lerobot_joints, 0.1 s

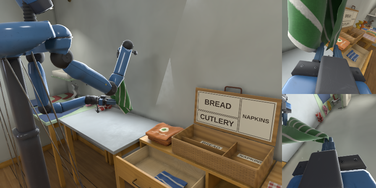R joints -3 45 105 58 -106 -119, 612 -10 1392, 27 82 -50, 15 47 87, 2. L joints -6 -7 100 73 -41 -76, 546 22 1061, 69 -71 -15, -72 -69 -1, 32. Torso joints 814. Base. Camera -356 -1269 1547, 66 71 -27, 72 -69 -7
{"right_j1.pos": -2.6, "right_j2.pos": 44.7, "right_j3.pos": 105.4, "right_j4.pos": 57.7, "right_j5.pos": -106.2, "right_j6.pos": -119.3, "right_grip.pos": 2, "left_j1.pos": -6.5, "left_j2.pos": -6.5, "left_j3.pos": 99.7, "left_j4.pos": 73.5, "left_j5.pos": -41.1, "left_j6.pos": -75.8, "left_grip.pos": 34, "t1.pos": 814.2, "forward.pos": 0.0, "left.pos": 0.0, "turn_left.pos": 0.0}

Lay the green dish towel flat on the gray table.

{"right_j1.pos": -2.6, "right_j2.pos": 44.7, "right_j3.pos": 105.4, "right_j4.pos": 57.7, "right_j5.pos": -106.2, "right_j6.pos": -119.3, "right_grip.pos": 1, "left_j1.pos": -7.8, "left_j2.pos": -5.2, "left_j3.pos": 98.1, "left_j4.pos": 73.1, "left_j5.pos": -39.7, "left_j6.pos": -75.4, "left_grip.pos": 34, "t1.pos": 814.2, "forward.pos": 0.0, "left.pos": 0.0, "turn_left.pos": 0.0}
